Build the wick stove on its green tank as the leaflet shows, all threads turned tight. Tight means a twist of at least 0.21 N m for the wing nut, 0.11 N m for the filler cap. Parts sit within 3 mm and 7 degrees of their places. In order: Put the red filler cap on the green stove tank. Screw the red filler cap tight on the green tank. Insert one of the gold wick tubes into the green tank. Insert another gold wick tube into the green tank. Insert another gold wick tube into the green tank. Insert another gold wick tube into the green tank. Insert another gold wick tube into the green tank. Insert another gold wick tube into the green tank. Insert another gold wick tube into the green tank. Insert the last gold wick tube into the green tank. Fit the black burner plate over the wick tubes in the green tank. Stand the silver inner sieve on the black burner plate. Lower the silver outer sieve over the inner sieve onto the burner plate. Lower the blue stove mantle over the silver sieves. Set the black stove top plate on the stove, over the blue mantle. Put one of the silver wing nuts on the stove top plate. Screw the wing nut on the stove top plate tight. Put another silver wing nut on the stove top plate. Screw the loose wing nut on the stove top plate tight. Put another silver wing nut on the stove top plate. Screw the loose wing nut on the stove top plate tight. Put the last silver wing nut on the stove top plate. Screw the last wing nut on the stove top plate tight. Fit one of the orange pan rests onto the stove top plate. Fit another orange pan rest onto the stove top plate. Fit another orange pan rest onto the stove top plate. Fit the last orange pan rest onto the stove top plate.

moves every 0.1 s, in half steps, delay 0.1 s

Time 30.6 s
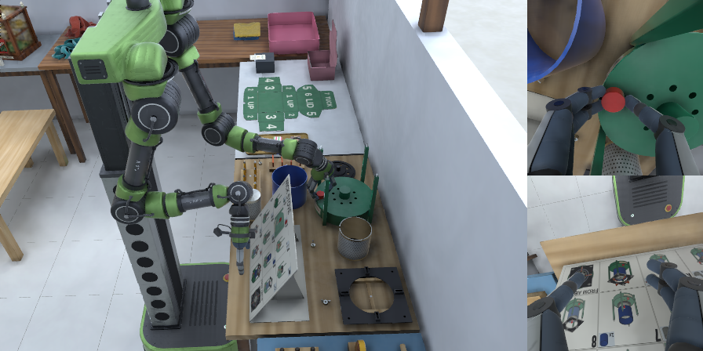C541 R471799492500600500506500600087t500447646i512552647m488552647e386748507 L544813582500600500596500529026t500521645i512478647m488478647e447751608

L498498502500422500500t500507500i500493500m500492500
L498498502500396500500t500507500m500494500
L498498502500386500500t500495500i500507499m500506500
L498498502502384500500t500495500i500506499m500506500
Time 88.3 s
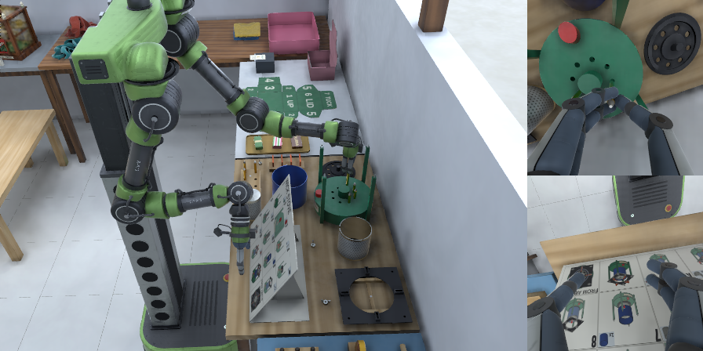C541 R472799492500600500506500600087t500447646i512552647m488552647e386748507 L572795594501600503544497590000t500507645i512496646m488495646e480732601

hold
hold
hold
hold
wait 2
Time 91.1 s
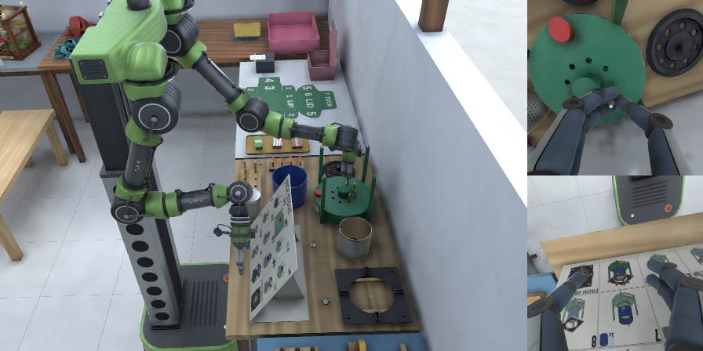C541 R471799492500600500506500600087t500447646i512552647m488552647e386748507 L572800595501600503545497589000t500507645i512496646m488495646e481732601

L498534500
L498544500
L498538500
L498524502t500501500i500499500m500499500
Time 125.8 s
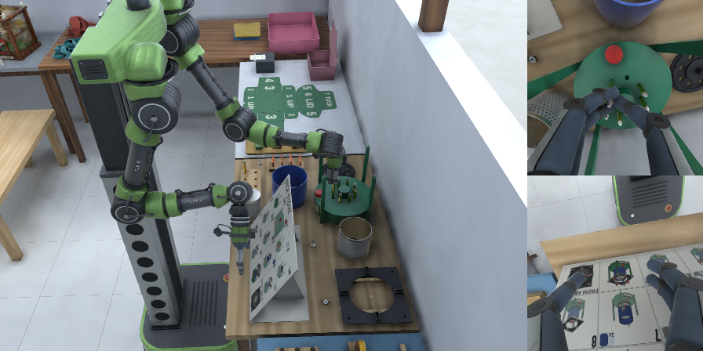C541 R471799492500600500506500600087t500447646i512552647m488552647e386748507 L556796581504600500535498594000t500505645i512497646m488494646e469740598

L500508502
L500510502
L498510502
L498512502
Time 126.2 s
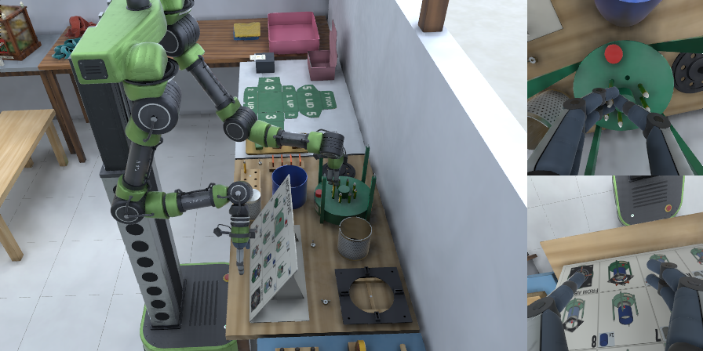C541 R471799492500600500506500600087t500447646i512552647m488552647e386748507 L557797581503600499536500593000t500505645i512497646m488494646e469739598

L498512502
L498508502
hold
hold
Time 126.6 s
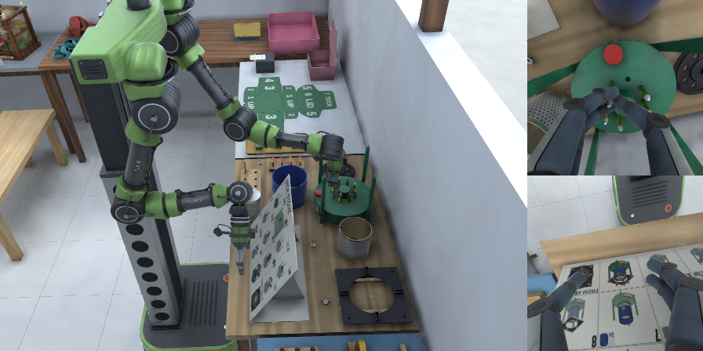C541 R471799492500600500506500600087t500447646i512552647m488552647e386748507 L557799581503600499536500593000t500505645i512497646m488494646e469739598

hold
L498518502
L498534502
L498544502
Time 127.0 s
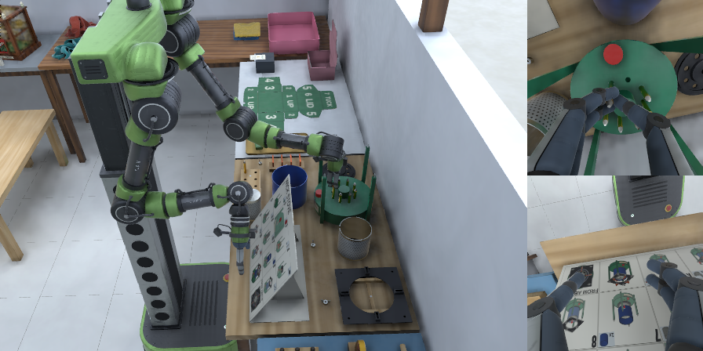C541 R471799492500600500506500600087t500447646i512552647m488552647e386748507 L557801581503600499536500593000t500505645i512497646m488494646e469739598

L500538502t500498499
L498524502t500501500i500498500m500500499
Lt500507500i500492500m500494500
L498500500t500511500i500489500m500491500
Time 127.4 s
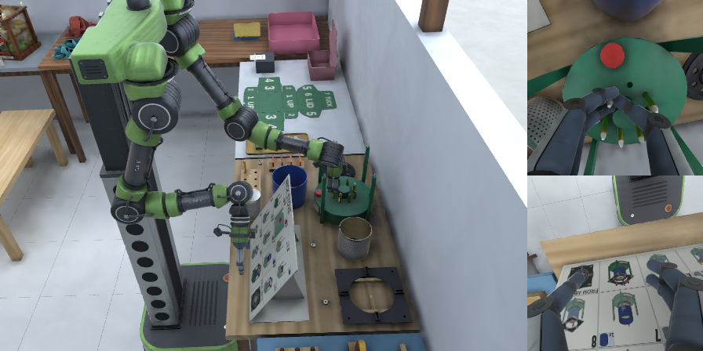C541 R472799492500600500506500600087t500447646i512552647m488552647e386748507 L557807581503600499536500593000t500506645i512496646m488494646e470739598

Li500489501m500491501
Li500490501m500492501
L498496500i500492501m500493501
L498478500i500494500
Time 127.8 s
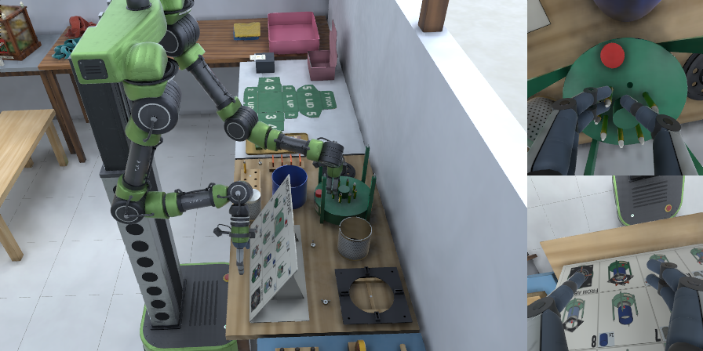C541 R471799492500600500506500600087t500447646i512552647m488552647e386748507 L557807581503600499536500593016t500516645i512484647m488484647e470739598

L496460501t500501500i500498500m500499500
L487450504500498500500i500501500m500501499
L473452508i500503500m500502499
L443462516502494498500m500502500
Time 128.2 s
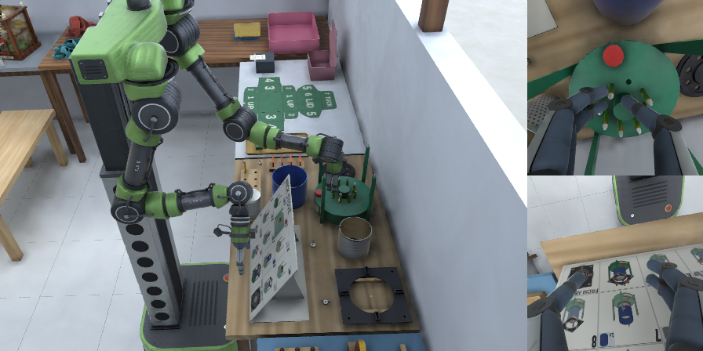C541 R472799492500600500506500600087t500447646i512552647m488552647e386748507 L555800581503600499535500594017t500517645i512482647m488483646e468740599

L413472526502492498500
L390482534502490498500
L379488543502490498500
L373494550502490498500
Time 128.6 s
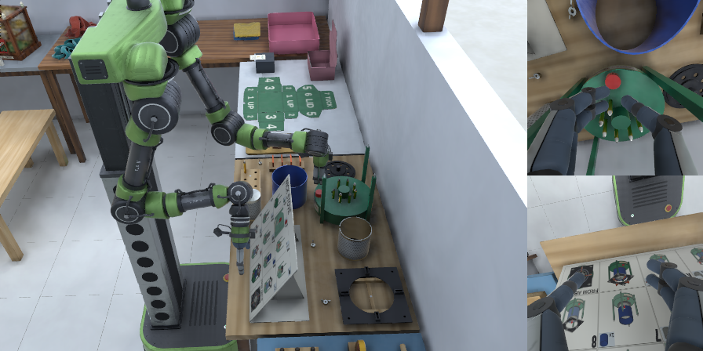C541 R471799492500600500506500600087t500447646i512552647m488552647e386748507 L538796587505600501530498595016t500517645i512484646m488484647e452749604

L375496554502490498500
L378500557502490500500
L380502561502490502500
L381504566500490502500
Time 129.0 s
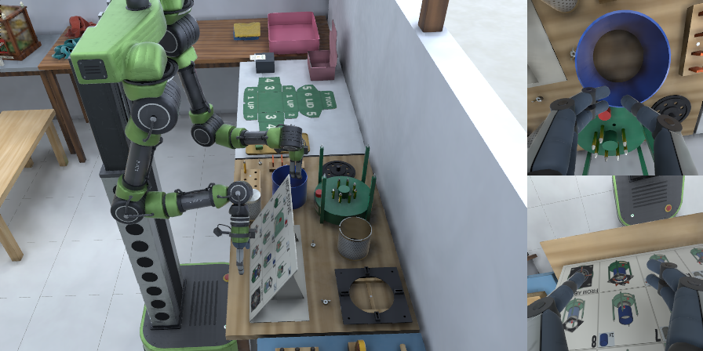C541 R471799492500600500506500600087t500447646i512552647m488552647e386748507 L520796595506600502525497597016t500517645i512484646m488484647e437754611

L383504568500490502500
L387506570500490502500
L388506573500490502500
L390508575499488504500
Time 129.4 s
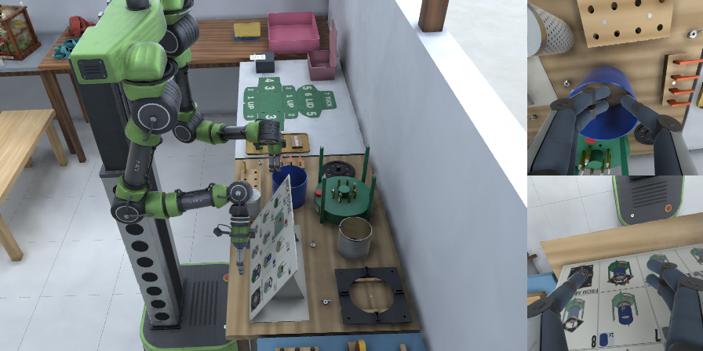C541 R471799492500600500506500600087t500447646i512552647m488552647e386748507 L500797607505600502519497598016t500517645i512484646m488484647e417755620

L392508577499488504500
L393510579499488504500
L397512580497488504500
L408516574497488504500
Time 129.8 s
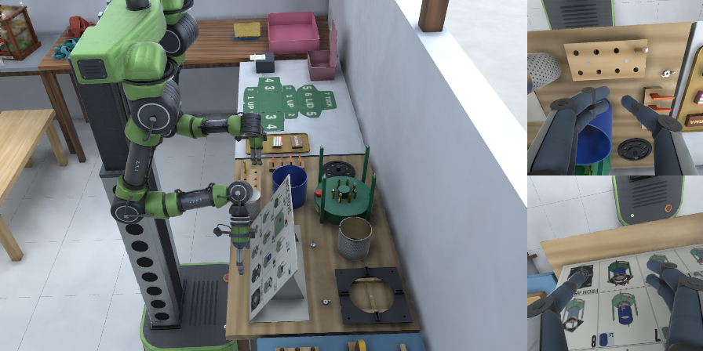C541 R471799492500600500506500600087t500447646i512552647m488552647e386748507 L478799623502600501511499599016t500517645i512484646m488484647e392751626

L424520564497488504500
L447526545499490504500
L468528528
L486520514
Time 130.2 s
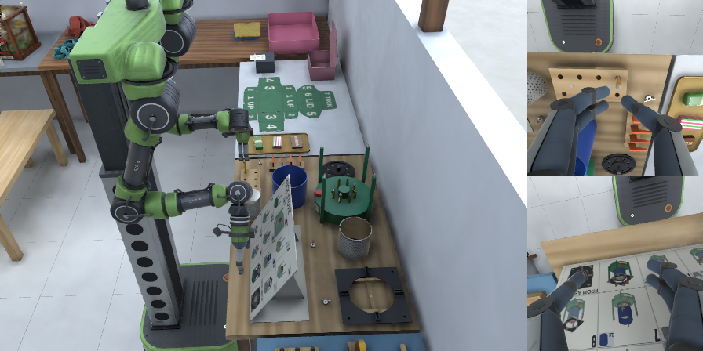C541 R471799492500600500506500600087t500447646i512552647m488552647e386748507 L468803632500600499505501600016t500517645i512484646m488484647e381747622

hold
L500502502
hold
hold
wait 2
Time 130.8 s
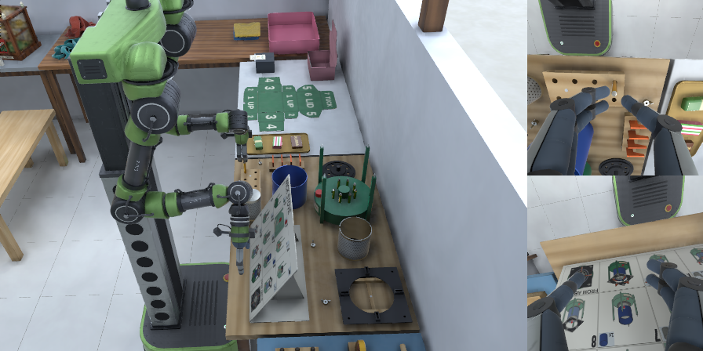C541 R471799492500600500506500600087t500447646i512552647m488552647e386748507 L467804632500600500505500600016t500517645i512484646m488484647e380746622

hold
hold
L502500498
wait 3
L501518504500498500500
L505536509t500497500i500504500m500505500
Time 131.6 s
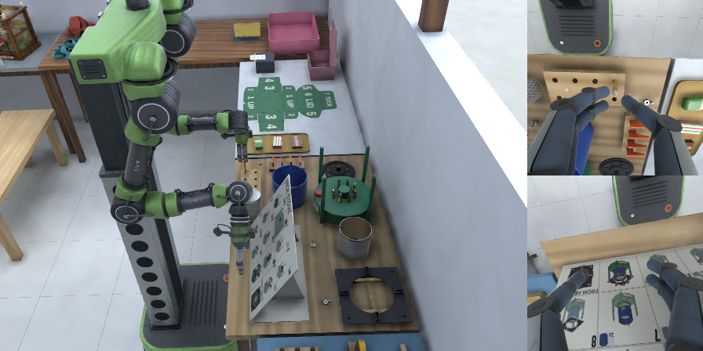C541 R471799492500600500506500600087t500447646i512552647m488552647e386748507 L467804632500600500505500600016t500517645i512484646m488484647e381747622

L503546508t500496500
L501542504t500496500i500505500m500506500
L500528502t500496500i500505500m500506499
Lt500496500i500505500m500506500
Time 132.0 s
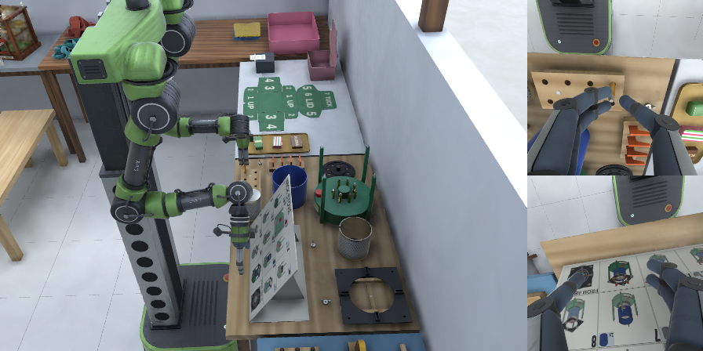C541 R471799492500600500506500600087t500447646i512552647m488552647e386748507 L468812633500600500504500600008t500514645i512488646m488489647e382747621

Lt500496500i500505500m500505500
Lt500496500i500505500m500504500
Lt500499500i500501500m500501500
Lt500498499i500502499m500502499
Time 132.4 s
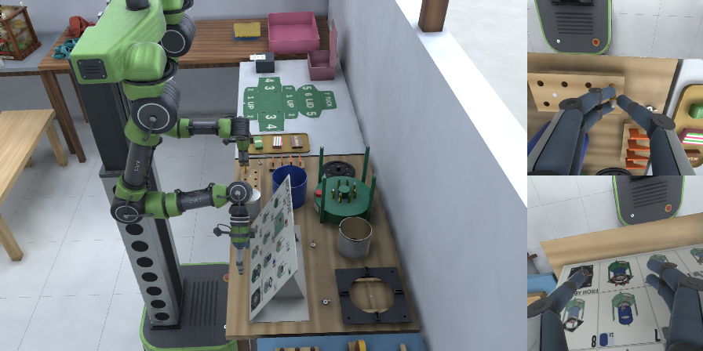C541 R471799492500600500506500600087t500447646i512552647m488552647e386748507 L468812633500600500504500600000t500510645i512493647m488494647e382747621

hold
L500496500t500496499i500503499m500504499
L500482500
L500466500t500497499
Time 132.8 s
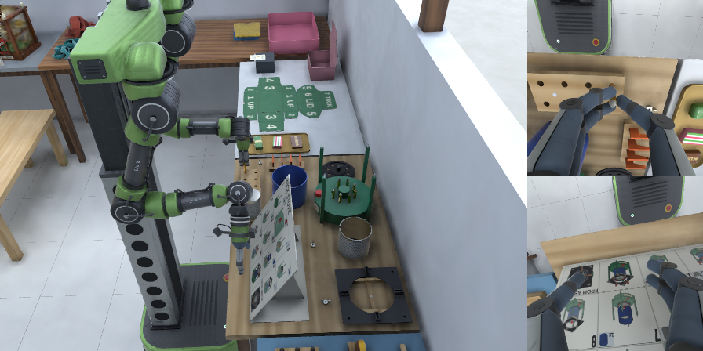C541 R471799492500600500506500600087t500447646i512552647m488552647e386748507 L468812633500600500504500600000t500509645i512493647m488495647e382747621

L498460500i500503499
L498462500t500497499
L498476500
L500488500
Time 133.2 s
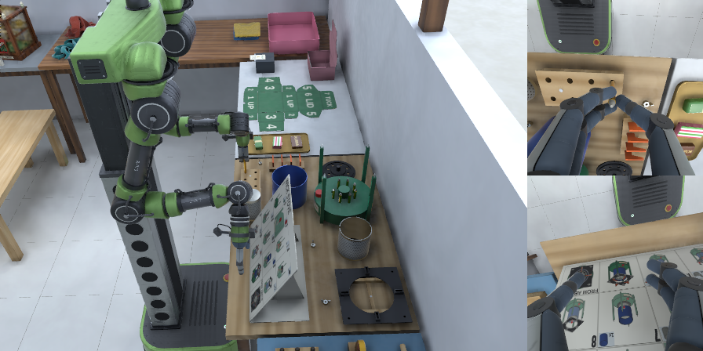C541 R471799492500600500506500600087t500447646i512552647m488552647e386748507 L468806633500600500504500600000t500508645i512493647m488496646e381747621

hold
hold
hold
L498482488500506500500
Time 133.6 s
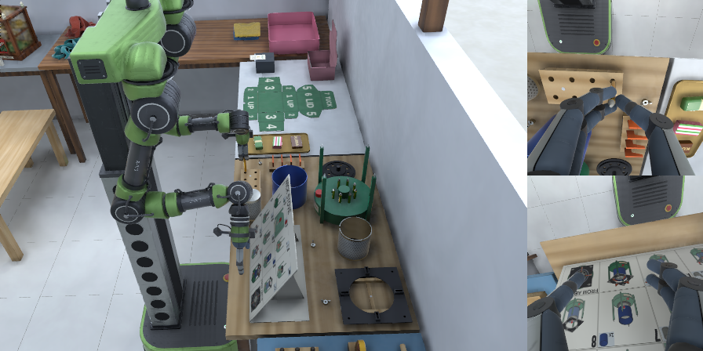C541 R471799492500600500506500600087t500447646i512552647m488552647e386748507 L468805633500600500504500600000t500508645i512493647m488496646e381747621

L496464471502512500500
L498444443502524498500
L506436420503534496500
L518434402501542492500
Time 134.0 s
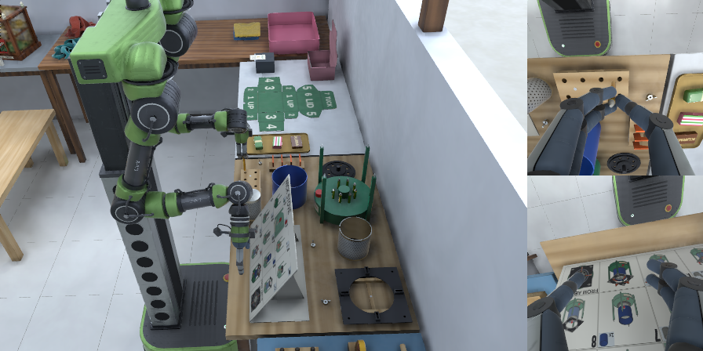C541 R471799492500600500506500600087t500447646i512552647m488552647e386748507 L468798627501600501513499599000t500508645i512493647m488496646e381746625

L532438393499544490500
L550444394498542488500
L565450398496538487500
L582456407494532487500
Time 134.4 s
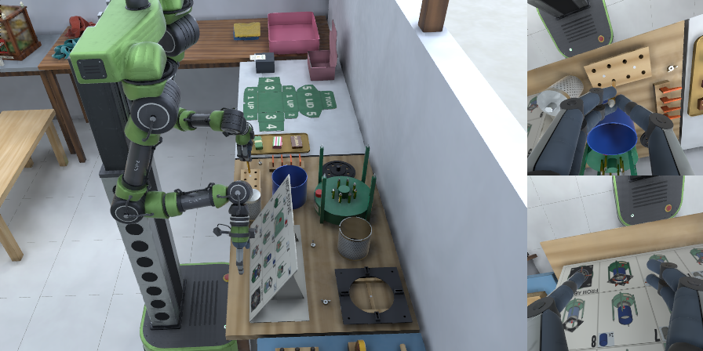C541 R471799493500600500506500600087t500447646i512552647m488552647e386748507 L474788609507600501538497592000t500508645i512493647m488496646e389748636

L593462415492526487500
L606468427492518489500
L612472438493510491500
L621478449495502493500
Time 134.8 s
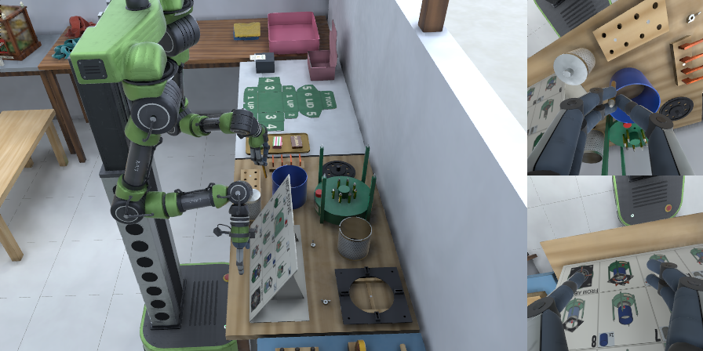C541 R471799492500600500506500600087t500447646i512552647m488552647e386748507 L491781595514599495551497586000t500508645i512493647m488496646e404753630

L625482458495496495500
L628486468496488497500
L629490474498482500500
L632494483499476504500
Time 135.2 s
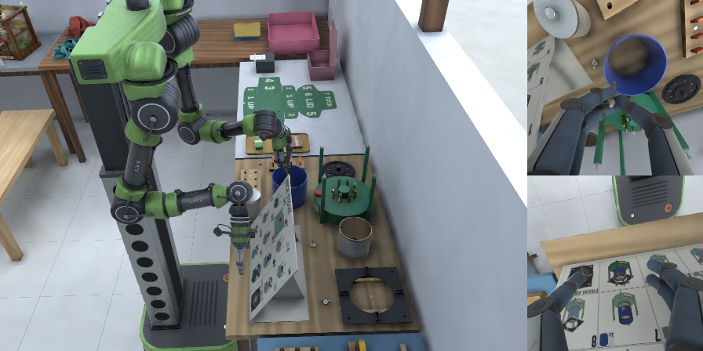C541 R471799492500600500506500600087t500447646i512552647m488552647e386748507 L513779587516598493548498588000t500508645i512493647m488496646e423755617

L633498491501472506500
L632506499501466510500
L626514506502462514500
L617526513502458516500
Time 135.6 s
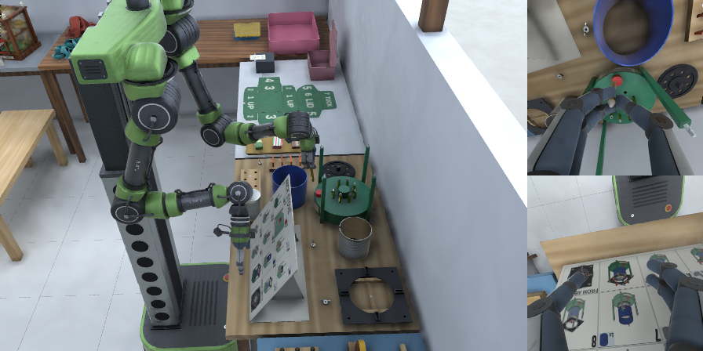C541 R472799492500600500506500600087t500447646i512552647m488552647e386748507 L540780586511599497529500596000t500508645i512493647m488496646e453749604

L603540515501460518500
L579556516500466516500
L553568514500474512500
L527564510
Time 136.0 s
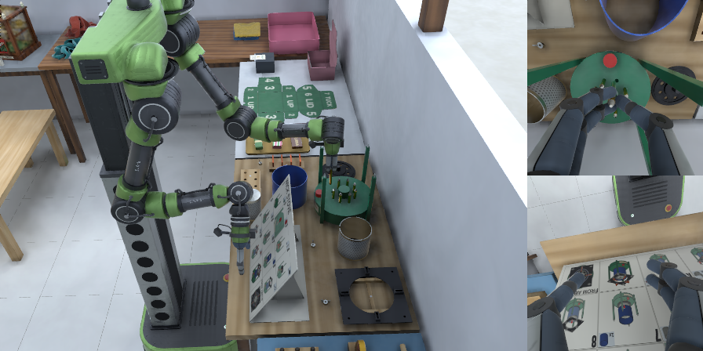C541 R472799492500600500506500600087t500447646i512552647m488552647e386748507 L555789588500600498507502600000t500508645i512493647m488496646e472738600

L509552505500494502500
L500530502
hold
hold
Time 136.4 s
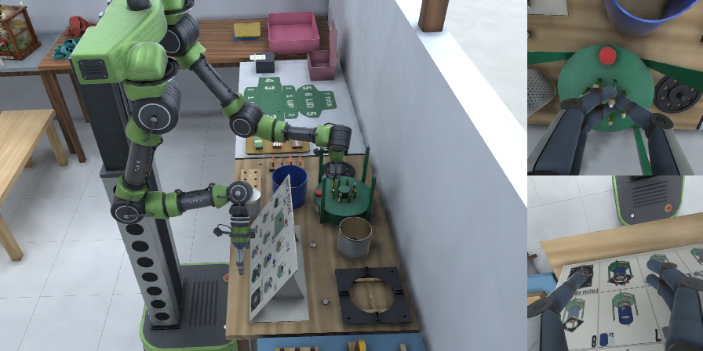C541 R471799492500600500506500600087t500447646i512552647m488552647e386748507 L557796589499600498505502600000t500508645i512493647m488496646e474736600

hold
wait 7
L496498501
hold
hold
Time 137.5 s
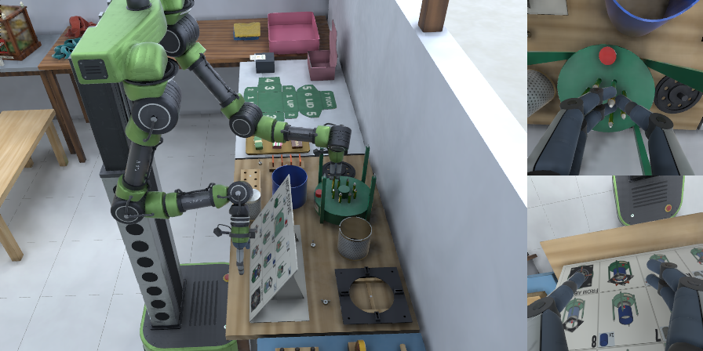C541 R471799492500600500506500600087t500447646i512552647m488552647e386748507 L556796589499600498505502600000t500508645i512493647m488496646e474737600

hold
L497500504
L497500504500498502500
L497504504
L498508502
